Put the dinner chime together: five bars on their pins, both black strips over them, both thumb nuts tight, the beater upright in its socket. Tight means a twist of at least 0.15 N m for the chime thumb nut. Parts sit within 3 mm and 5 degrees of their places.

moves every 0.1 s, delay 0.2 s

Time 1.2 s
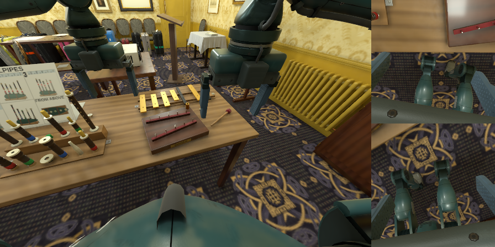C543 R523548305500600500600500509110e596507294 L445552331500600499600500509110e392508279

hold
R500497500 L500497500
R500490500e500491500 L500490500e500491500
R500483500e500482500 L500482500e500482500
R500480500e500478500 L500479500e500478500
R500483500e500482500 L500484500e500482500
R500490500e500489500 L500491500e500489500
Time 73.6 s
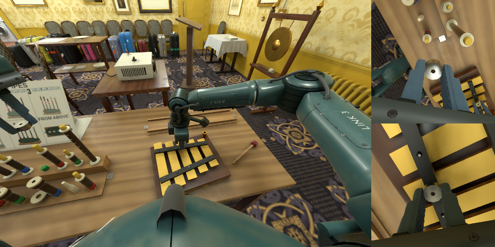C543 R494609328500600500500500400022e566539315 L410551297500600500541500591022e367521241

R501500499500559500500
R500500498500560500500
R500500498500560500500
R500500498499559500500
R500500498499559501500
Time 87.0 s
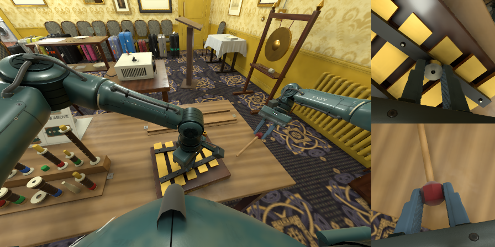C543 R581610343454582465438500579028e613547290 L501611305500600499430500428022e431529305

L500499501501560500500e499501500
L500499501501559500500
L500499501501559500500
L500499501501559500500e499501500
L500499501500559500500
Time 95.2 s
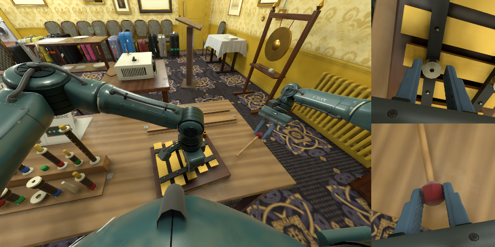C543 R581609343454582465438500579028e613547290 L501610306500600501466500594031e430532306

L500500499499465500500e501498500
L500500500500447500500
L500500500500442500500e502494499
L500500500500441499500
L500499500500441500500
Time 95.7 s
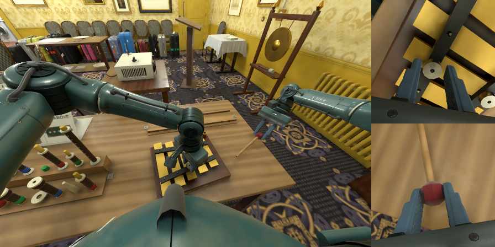C543 R581610343454582465438500579028e613547290 L501611306500600500430500571031e430532306

L500499500500440500500
L500500500500441500500e502497500
L500501500500441500500
L500500500500441500500e503493499
L500500500500441500500
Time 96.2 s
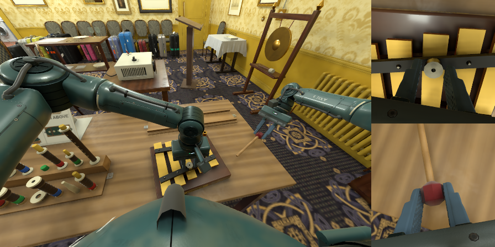C543 R581609343454582465438500579028e613547290 L501610306500600500401500484031e430530305

L500499500500441500500
L500500499500440500500e502497500
L500500500500440500500
L500500500500441499500e502493499
L500501500500441499500
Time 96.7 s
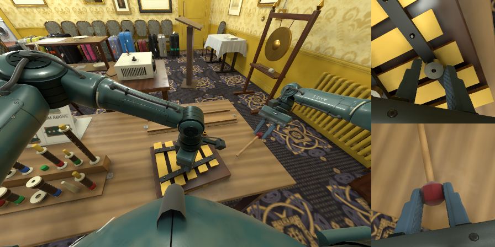C543 R581609343454582465438500579028e613547290 L501610306500600500465500406031e431528305

L500500500500441500500
L500500500500441500500e503494499
L500500500500441500500
L500500499500441499500e503492498
L500500500500441499500
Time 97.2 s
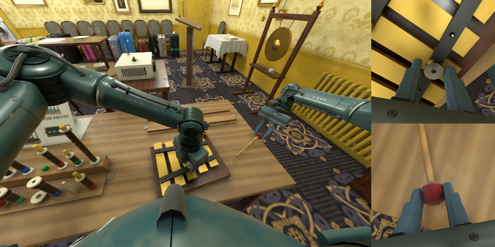C543 R581610343454582465438500579028e613547290 L501610306500600500572500431031e432525305

L500500500500441500500e504491498
L500500500499441500500
L500500500500440500500
L500500500500441499500e504491498
L500500500500441500500
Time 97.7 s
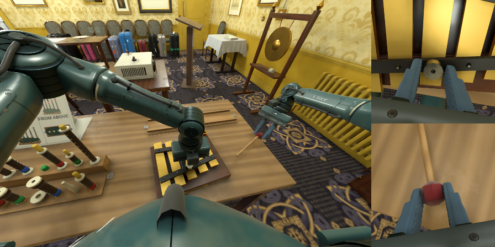C543 R581609343454582465438500579028e613547290 L501610306500600500596500529031e434521304

L500500500500453500469
L500500500500476500500
hold
hold
L500499500500513500500
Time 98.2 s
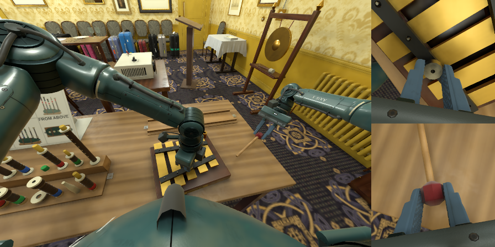C543 R581610343454582465438500579028e613547290 L501610305500600500542500591023e436518303

L500499500500535500500e497504501
L500499500500552500500
L500499500500558500500
L500499500500559500500e496508502
L500499500500560500500
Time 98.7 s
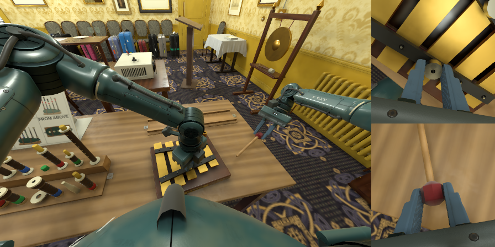C543 R581609343454582465438500579028e613547290 L501610305500600500575500566022e435520304

L500499500500560500500e497505501
L500499500500559500500
L500499500500559500500
L500499501500559500500e498506501
L500499501500559500500
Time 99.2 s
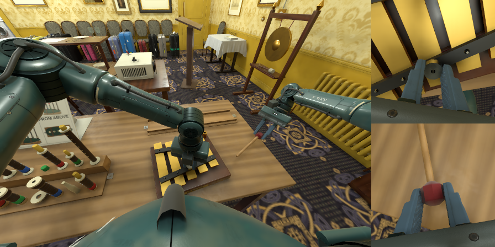C543 R581610343454582465438500579028e613547290 L501610305500600500594500467022e433524304

L500499501500559500500e499502500
L500499501501559500500
L500499501501559500500
L500499501501560500500
L500499501501559500500e499501500
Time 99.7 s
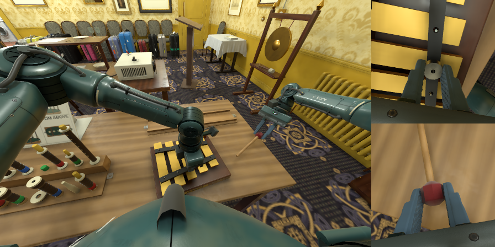C543 R581609343454582465438500579028e613547290 L501610305500600500528500404022e432526305

L500499501501559500500
L500499501501559500500
L500499501501560500500e499502500
L500499501501560500500
L500499501501559500500
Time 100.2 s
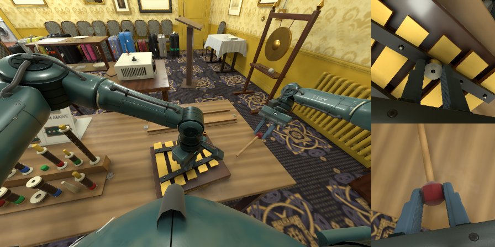C543 R581609343454582465438500579028e613547290 L501610305500600499423500436022e431529305

L500499501501559500500e499501500
L500499501501559500500
L500499501501559500500
L500499501500559500500e499500500
L500498501500559500500
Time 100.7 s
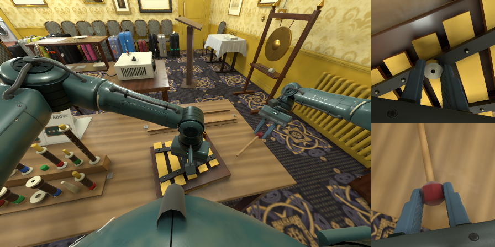C543 R581609343454582465438500579028e613547290 L501610305500600500407500536022e430530305

L500498501501547500500
L500498501501525500500
hold
hold
hold
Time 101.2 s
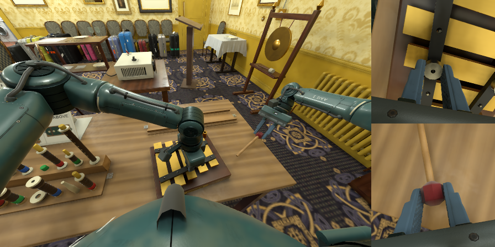C543 R581609343454582465438500579028e613547290 L501610305500600500465500594022e430532305

L500498501500500500510
L500498501500500500509
hold
L500501499
L500501499500487500500
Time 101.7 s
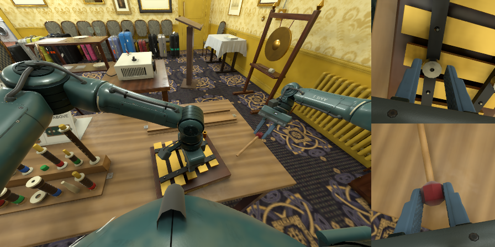C543 R581609343454582465438500579028e613547290 L501609306500600500466500594031e430532305

L500501499500464500500
L500500500500447500500e502496500
L500500500500441500500
L500500500500440500500
L500500500500439500500e502495499
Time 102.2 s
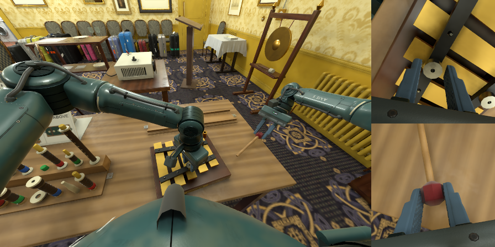C543 R581609343454582465438500579028e613547290 L501610305500600500430500571031e430532305

L500499500500440500500
L500500500500440500500
L500500500500440500500e501496500
L500500500500440500500
L500500500500440500500
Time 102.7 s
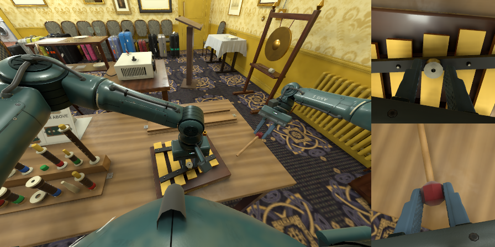C543 R581609343454582465438500579028e613547290 L501609306500600500404500472031e430529305

L500501500500440500500e502495499
L500500500500440500500
L500499500500440500500
L500500500500440500500e502496500
L500500500500440500500
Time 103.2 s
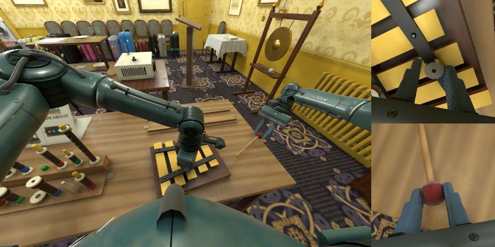C543 R581609343454582465438500579028e613547290 L501610306500600500468500405031e431527305

L501500500500440499500e503493499
L500500500500440499500
L500500500500440500500
L500500499500440500500e504494499
L500500500500440500500
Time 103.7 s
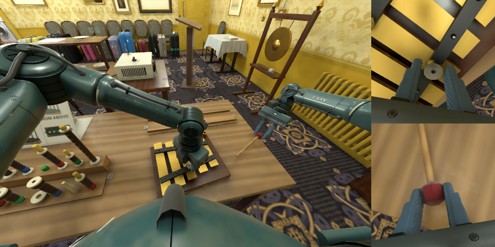C543 R581610343454582465438500579028e613547290 L501610306500600500575500434031e432525305

L500500500500440500500e504491498
L500500500500453500469
L500500500500476500500
hold
hold
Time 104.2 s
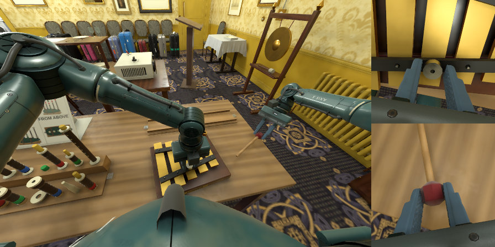C543 R581609343454582465438500579028e613547290 L501610306500600500596500529026e434521304

L500500500500513499500
L500500500500536499500
L500500500500553500500e497505501
L500500500500559500500
L500500500500560500500
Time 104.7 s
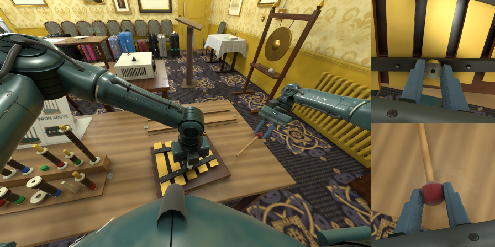C543 R581609343454582465438500579028e613547290 L501610306500600500599500513022e433523304

L500500500500561500500e498505501
L500500500500561500500
L500500500500561500500
L500499500500561500500e498506501
L500499500500560500500
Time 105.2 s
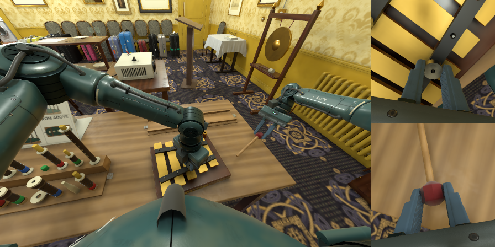C543 R581609343454582465438500579028e613547290 L501610305500600500568500426022e432526305

L500499501501560500500e499502500
L500499501501560500500
L500499501501561500500
L500499501501561500500e499502500
L500499501501560500500
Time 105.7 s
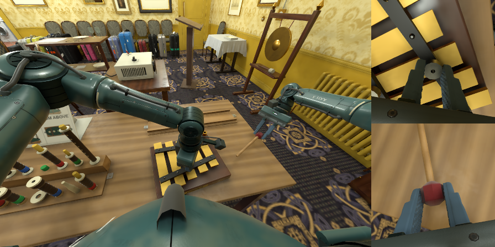C543 R581609343454582465438500579028e613547290 L502610305500600499467500406022e431528305

L500499501501560500500
L500499501501561500500e499501500
L500499501501561500500
L500499501501561500500
L500499501501562500500e499501500
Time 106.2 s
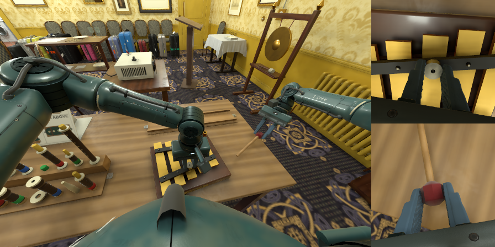C543 R581609343454582465438500579028e613547290 L501610305500600499400500495022e430530305

L500499501500549500500
L500499501500526500500
hold
hold
R495496501503494497500 L500499500500502500510
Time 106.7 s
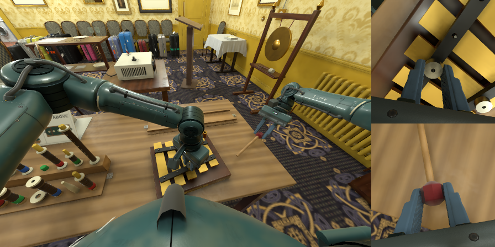C543 R581609343454582465438500579028e613547290 L501610305500600500430500571023e430531305

R490491502506488493500 L500499500500502500508
R484485503510481490500
R481482504512478489500 L499498500
R479481505514475489500 L499488499
R478480506515475490500 L498477499500498500529
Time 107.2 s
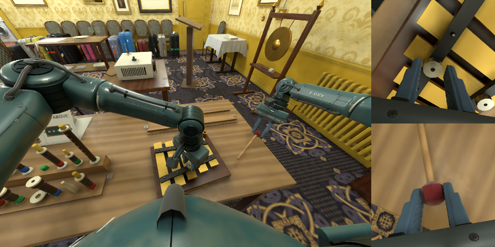C543 R577606343467588465427499568028e613544291 L501609306500600500432500573031e430531305

R477480506517475492500 L493472498500491501500
R476479507518475494500 L485472497499482502500
R476479507518475495500e498485501 L474479494497470502500e477484492
R475479508518475497500 L466487493496461502500e469486489
R474479507518474498500 L462492492495455502500e464491487
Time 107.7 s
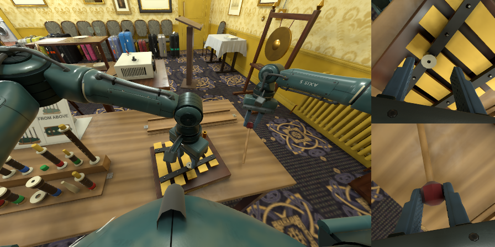C543 R566596346495599485405499530028e611537292 L498599305499600499423500564054e426525304

R473479507518474500500 L462493491494453501500e460493483
R473478508519475502500 L462493491494453500500e457494479
R472478507518475504500 L462493491495453500500e455495475
R471477507518475506500 L462493492495453499500e455498471
R471478506518475507500 L462493493495453498500e453500465
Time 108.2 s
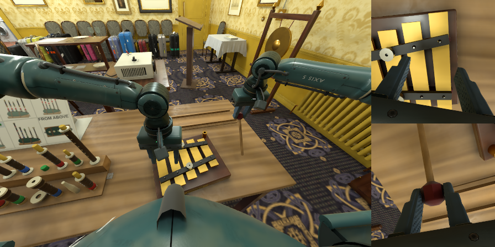C543 R552585350497598517401500484028e611532292 L480594301502599490400501491060e407521296

R470478505517475508500 L463493493495453497500e454502460
R470477504516475510500 L464493493496454496500e456506455
R469476504515475512500 L464493494497454496500e458508450
R469477503514475513500 L466493495497457496500e464511450
R469477503513475513500 L472494497498465496500e473511456
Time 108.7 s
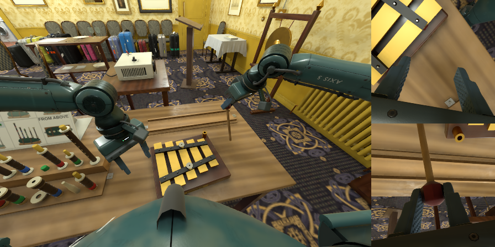C543 R537574352471587540419500442028e614533288 L460590297516598489441501420060e382521276

R470478502511476514500 L480496498499474497500
R475489501509480513500 L489499499500486499500
R481502500506485510500
R490510500503491506500 L500500500
R496511500
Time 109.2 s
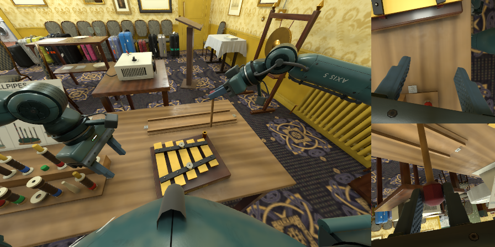C543 R522563353436567537450500414028e615537287 L448588295526596498492500400060e370526256

R500507500501499500500
R500503499
hold
hold
R500501495
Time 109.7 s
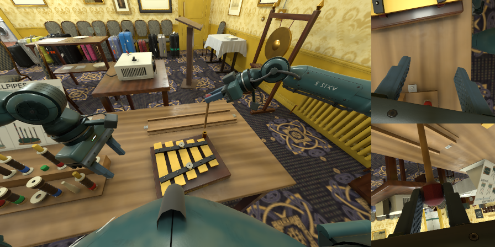C543 R519567353429562534457500410028e615541287 L448587295526597498492500400060e370526256

R500502490
R500502489
R500502490500500501500
R500501494
hold
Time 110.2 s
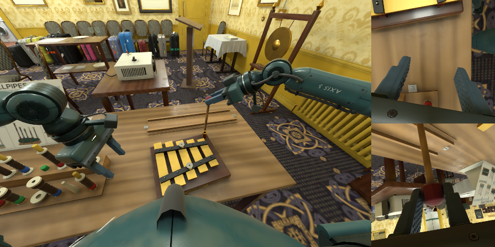C543 R519567351429562534457500410028e617541286 L448587295526597498492500400060e370526256

hold
hold
hold
R501504500
R501508501
R501510501
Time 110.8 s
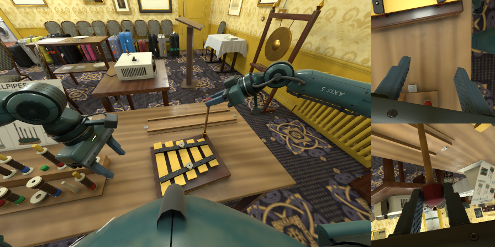C543 R519567349429562534457500410028e617541285 L448588295526597498492500400060e370526256

R500509501
R500505500
hold
hold
R500504500501500499509
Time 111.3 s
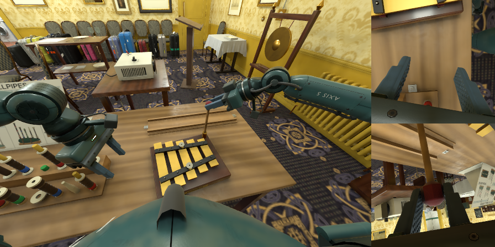C543 R519571349429562534457500410028e617542285 L448588295526597498492500400060e370526256

R500508499
R499511499
R499511499500500500509
R499511499
R499509499501500499500
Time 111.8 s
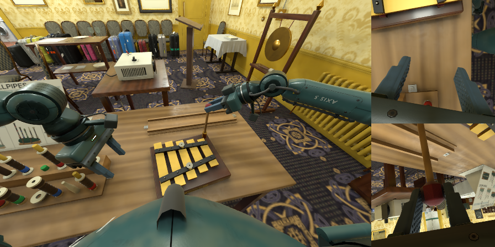C543 R519575349429562534457501410029e617543285 L448588295526597498492500400060e370526256

R500506499
hold
R500501500499500500500
R500501500
hold
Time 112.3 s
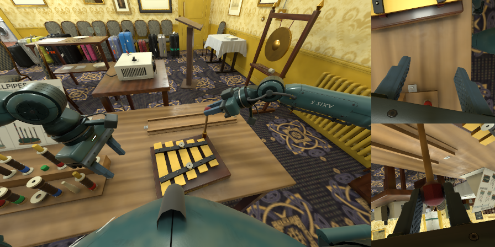C543 R519578348430562535457502410029e617544285 L448588295526597498492500400060e370526256

R500501500500500500515
hold
hold
R500499500
hold
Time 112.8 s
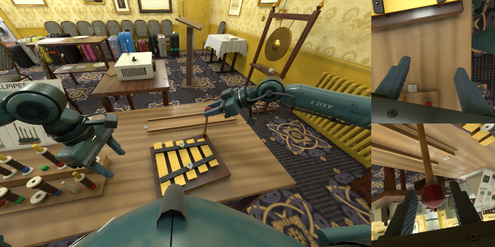C543 R519578348430562535457502410044e617544285 L448588295526597498492500400060e370526256

hold
hold
R509491497
R518481493499500500500
R524474490
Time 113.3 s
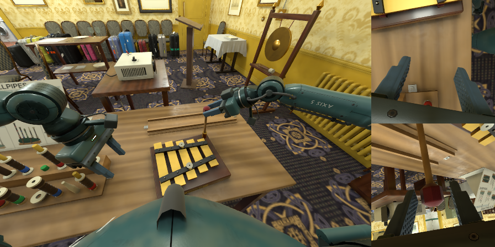C543 R519578348430562534457502410044e617544285 L448588295526597498492500400060e370526256

R526473489499500500530
R528472488
R529472488
R526475488
R521480490
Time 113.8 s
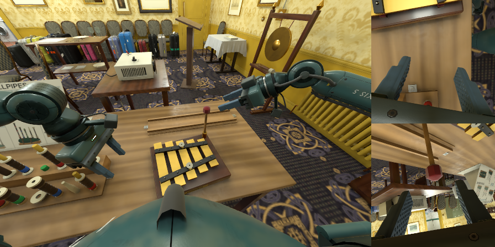C543 R532564343430563534457501410063e624541274 L448588295526597498492500400060e370526256

R511489494
R504496499
R500501500499500501500
hold
R500500500500500500500
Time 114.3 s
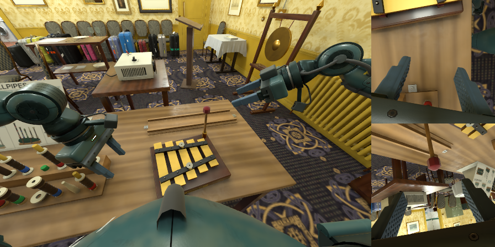C543 R539557339430563534457501410074e627540267 L448588295526597498492500400060e370526256

R499501501500500499497
R490509505
R481518508500500499497e492500517
R472526511500500498500e489500524
R469528513500500498497e486502528
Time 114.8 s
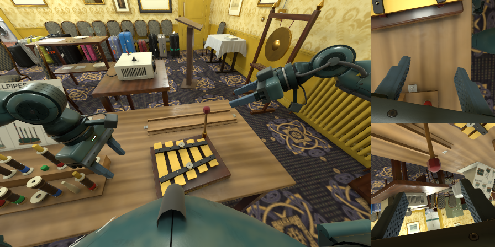C543 R537560341430563533457500410068e627540268 L448587295526597498492500400060e370526256

R471528512499500498500e484503528
R475523511499500498497
R481518509
R485514507501500500497
R488513506
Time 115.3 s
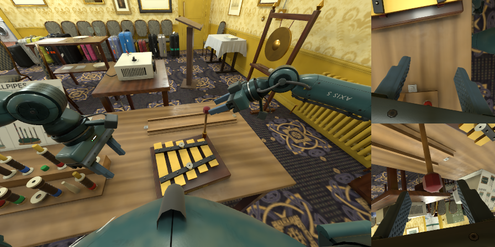C543 R524572346432566533457501410062e620541282 L448588295526597498492500400060e370526256

R489510505500500500497
R493507503
R497503501500500500497
R500500500
R500499500500500500497
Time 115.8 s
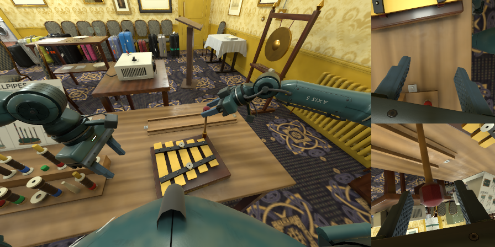C543 R517578349432566533457501410053e615543287 L448588295526597498492500400060e370526256

hold
R500500500500500500497
hold
R500500500500500500497
R500500500
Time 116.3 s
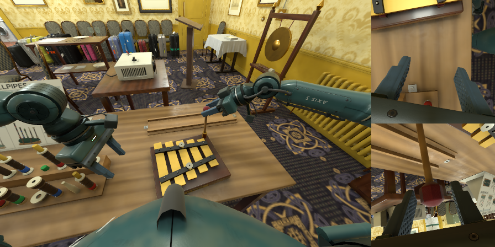C543 R517578349432566533457501410047e615543287 L448588295526597498492500400060e370526256

R500500500500500500497
hold
R500500500500500500497
hold
R500500500500500500497
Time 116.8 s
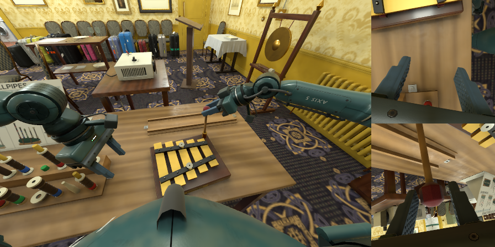C543 R517578349432566533457501410038e615543287 L448588295526597498492500400060e370526256

hold
R500500500500500500497
hold
R500500500500500500497
hold
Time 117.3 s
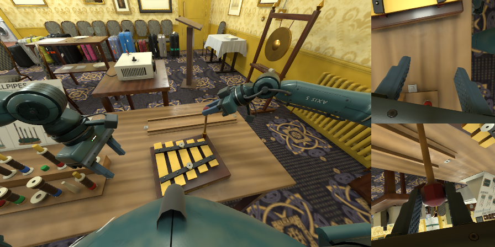C543 R517578349432566533457501410032e615543287 L448588295526597498492500400060e370526256

R500500500500500500497
hold
hold
R500500500500500500496
R500500500500500500509
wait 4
R501500500500500501500
R503500500500500502500
R504500501500500502500
R504501501500500502500
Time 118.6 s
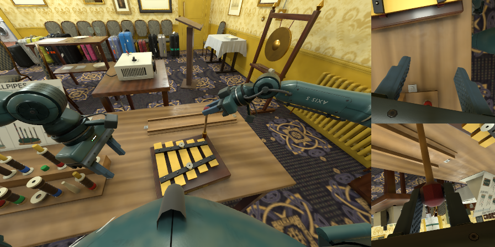C543 R518578349432565533457501410029e616543287 L448588295526597498492500400060e370526256

R504501501500500502500
R504501500
R502501500499500501500
hold
hold
